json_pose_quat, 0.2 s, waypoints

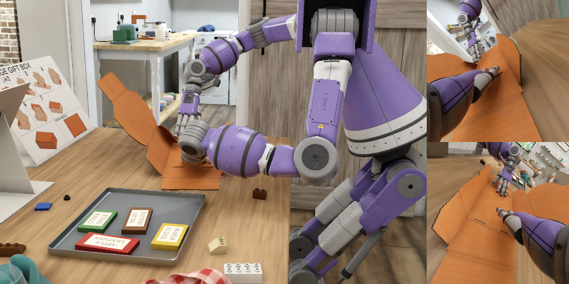R 479 -183 800, -1 -6 -100, 6 100 -6, 30, tips 56 104 74, 27 144 96, 4 153 102, -17 142 102. L 399 150 750, 6 -17 -98, -25 95 -17, 30, tips 55 -104 74, 26 -143 97, 4 -154 101, -18 -145 97. Base. Camera 164 1383 1248, 15 -95 -29, -99 -16 1
{"right": {"position": [0.479, -0.183, 0.800], "rotation": [0.003, -0.031, -0.999, 0.030], "gripper": 0.030, "thumb": [0.056, 0.104, 0.074], "index": [0.027, 0.144, 0.096], "middle": [0.004, 0.153, 0.102], "ring": [-0.017, 0.142, 0.102]}, "left": {"position": [0.399, 0.150, 0.750], "rotation": [0.018, -0.127, 0.988, -0.086], "gripper": 0.030, "thumb": [0.055, -0.104, 0.074], "index": [0.026, -0.143, 0.097], "middle": [0.004, -0.154, 0.101], "ring": [-0.018, -0.145, 0.097]}, "base": [0.000, 0.000, 0.000]}

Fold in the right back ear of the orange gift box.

{"right": {"position": [0.491, -0.172, 0.790], "rotation": [0.002, -0.031, -0.999, 0.028], "index": [0.027, 0.143, 0.097], "middle": [0.004, 0.154, 0.102], "ring": [-0.017, 0.145, 0.098]}, "left": {"position": [0.396, 0.153, 0.737], "rotation": [0.003, -0.125, 0.991, -0.042], "gripper": 0.015, "index": [0.026, -0.141, 0.099], "middle": [0.006, -0.124, 0.124]}}
